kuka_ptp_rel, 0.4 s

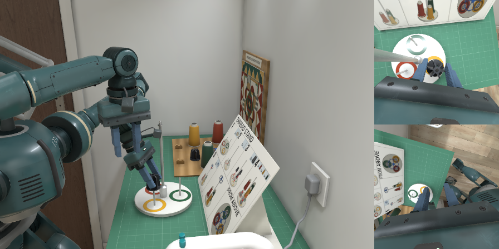R joints 144 12 -110 77 -38 98 103, 403 -34 305, 0 0 -100, -71 -71 0, 36. L joints -49 132 66 136 86 -73 83, 392 159 111, 46 -1 -89, -5 -100 -1, 42. Torso joints 217. Base. Camera 711 -650 605, -23 91 -33, 97 24 -1

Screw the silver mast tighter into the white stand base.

L: PTP_REL {A1 -5.48, A2 1.59, A3 -6.11, A4 2.00, A5 -10.79, A6 4.59, A7 5.84}
L: GRIP(38.2)
